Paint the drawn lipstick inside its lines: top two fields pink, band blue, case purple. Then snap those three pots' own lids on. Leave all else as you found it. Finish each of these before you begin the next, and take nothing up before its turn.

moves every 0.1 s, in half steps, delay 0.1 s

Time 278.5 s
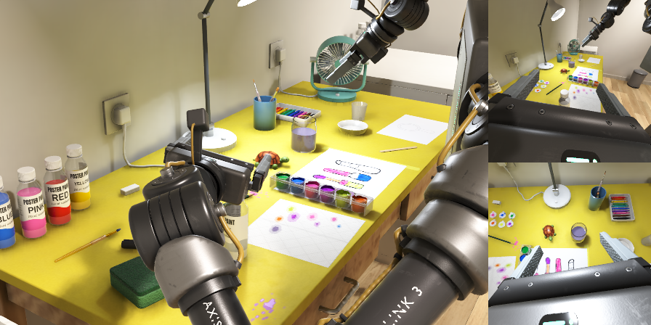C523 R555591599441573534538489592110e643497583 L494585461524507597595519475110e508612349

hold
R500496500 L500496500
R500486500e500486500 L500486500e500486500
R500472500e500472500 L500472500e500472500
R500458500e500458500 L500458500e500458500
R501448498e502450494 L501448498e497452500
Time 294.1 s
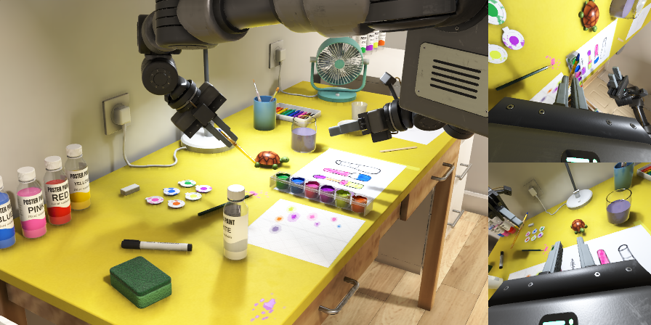C523 R550617568416537540550522584028e672589559 L495617552567572518565431531007e477540488

R484484488509502525500 L558486559506466477500
R483484486509502525500 L555484559506466477500
R481484485509504525500 L555484559506468477500
R483484486507502526500 L555484559506466477500
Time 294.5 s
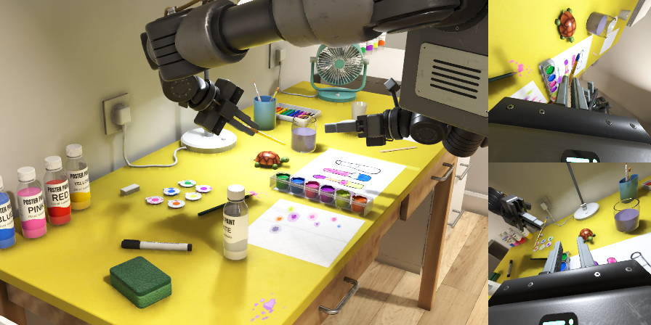C523 R547614566412520543547525585028e670594552 L507614564571560536546421541007e476550483

R486484486507502523500 L555486556504468475500
R489486489505502519500 L546488549503472480500
R489490489503502515500 L534490537504478485500
R494496495503502510500 L519494521
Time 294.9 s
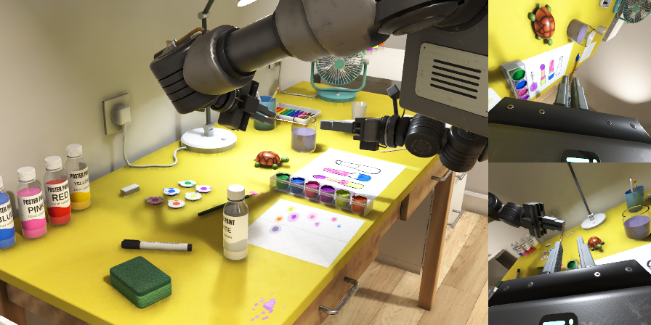C523 R544611563411506545544529585028e667599546 L517611574570549551525415547007e479560479

R497496498502500504500 L509498507501496496500
hold
L500502500500500500500
L500500500
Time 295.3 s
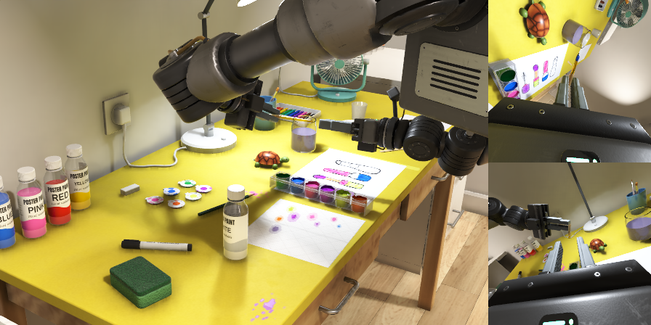C523 R543610563411503545544529585028e666600545 L518611576570546554520414547007e480564478

R500500500
hold
R493500502
R483500509
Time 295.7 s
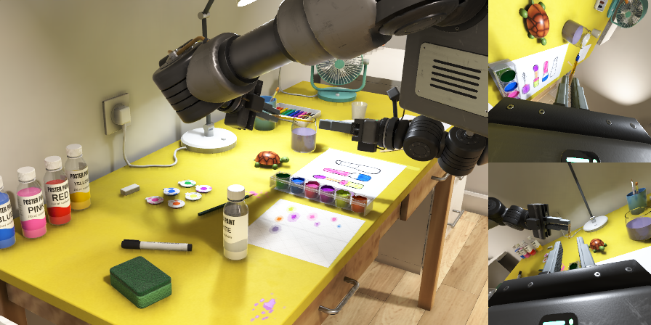C523 R543610563411503545544529585028e666600545 L518611576570547555521414547007e480564477

R465500518
R452502526
R443502527
R442502528
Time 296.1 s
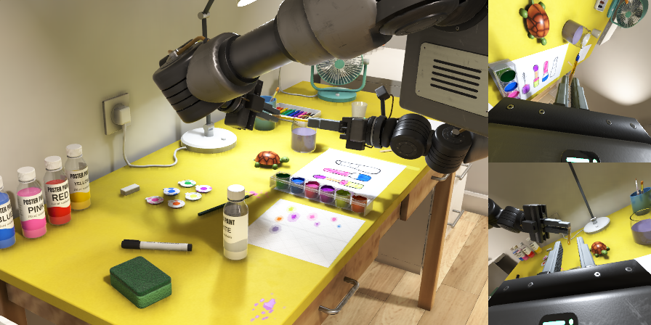C523 R536611567411502545544529585028e660600546 L518611576570547555521414547007e480564477

R446500526
R457500522
R472502513
hold
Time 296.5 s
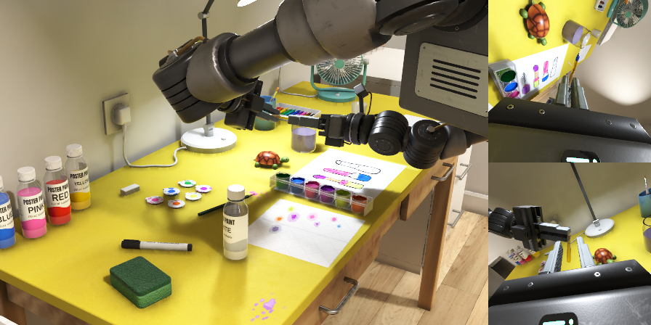C523 R526611572411502545544529585028e651599548 L518611576570547555521414547007e480564477

hold
hold
R500500500500500500472
R500500500
hold
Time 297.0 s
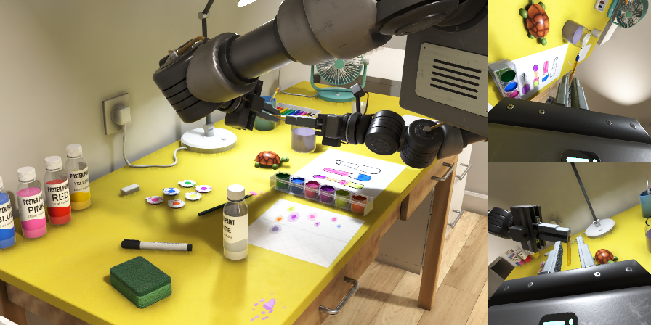C523 R526611572411503545544529585028e649599548 L518611576570547555521414547007e480564477

hold
hold
hold
hold
hold
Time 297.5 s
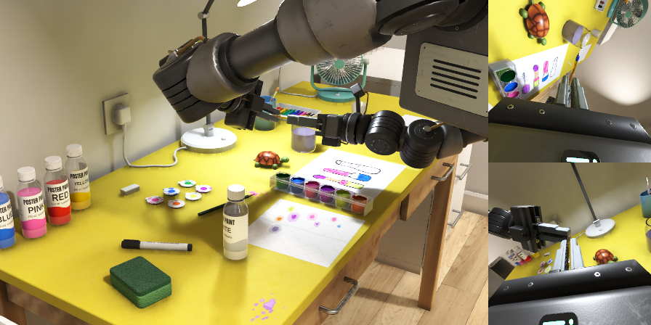C523 R525611572411503545544529585005e649599548 L518611576570547555521414547007e480564477

L500500500500500500526
hold
hold
hold
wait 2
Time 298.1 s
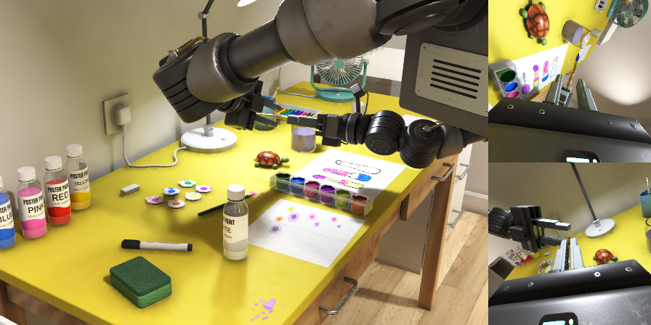C523 R526611572411503545544529585005e649599548 L518611576570547555521414547033e480564478

L494496495
L486490489
L473482479
L464474469
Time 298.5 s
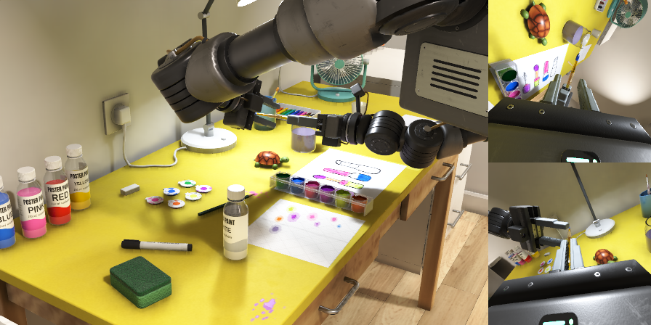C523 R526611572411503545544529585005e649599548 L517610575570547555521414547033e479563477

R505498507504498495500 L461472469
R512496517509492489500 L471476479
R520492529513484480500 L483482492
R526492538518480474500
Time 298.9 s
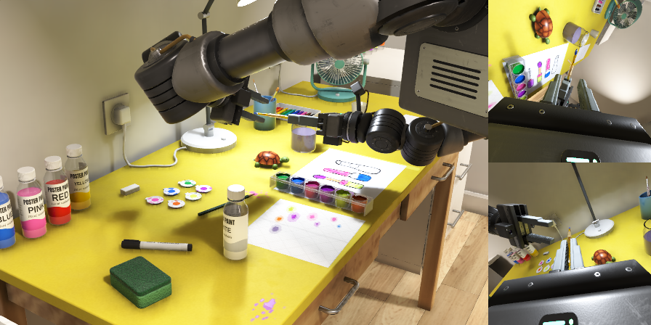C523 R526611573410504543543525587005e651598550 L510605570570547555521414547033e474561471

R526490541519478469500e540428585
R525490540519476469500
R522488540519476469500
R522490540520476468500
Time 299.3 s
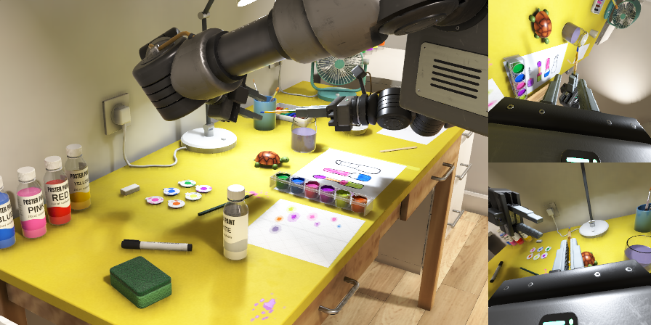C523 R531609581407517532533507594005e658585565 L510604570570547554521414547033e473561471

R522488540522478469500
R520486539521476471500
R518486535519476469500
R517486536520476468500
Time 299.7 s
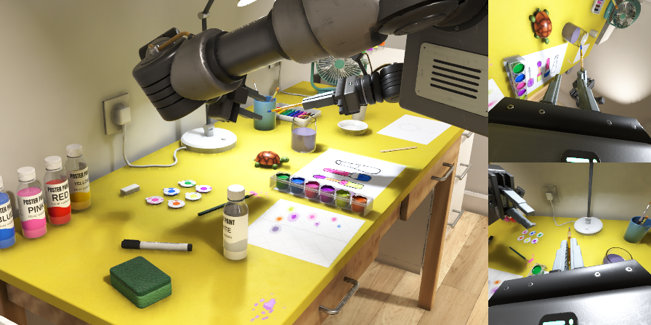C523 R536607588408532521518488598005e662571576 L510604570570547555521414547033e473561471

R516488535520478468500
R514488537520478468500
R512488533519478469500
R511486531521478471500
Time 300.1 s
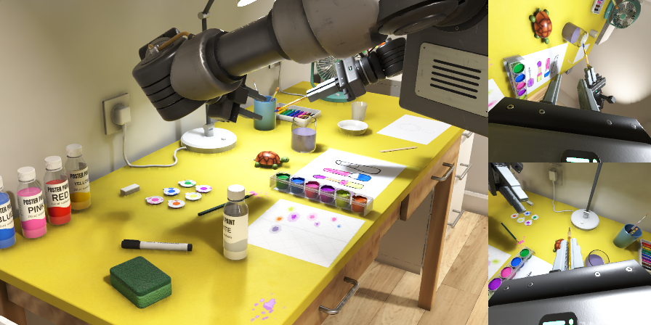C523 R539605595414550513498473596005e661557584 L510604570570547555521414547033e473561471

R508488529521476471500
R508488529519476469500
R508490529519478469500
R506490528520478468500
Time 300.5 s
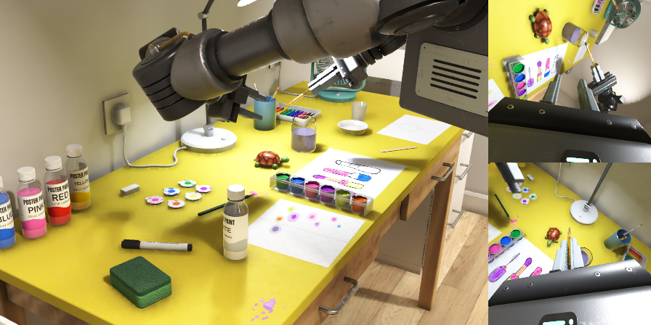C523 R541602602424565507477462590005e655546589 L510604570570547555521414547033e473561471

R506492525522478469500
R504490524522478469500
R504494524521478471500
R504492524519478469500
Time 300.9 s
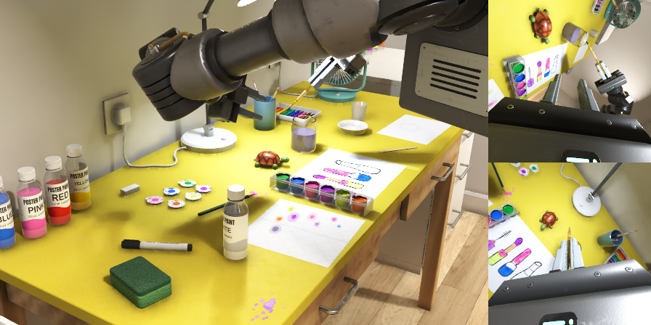C523 R542601607438578507455457579005e645535592 L510604570570547555521414547033e473561471

R503494522519478469500
R504496521522478469500
R504498518522478469500
R504498518522478469500
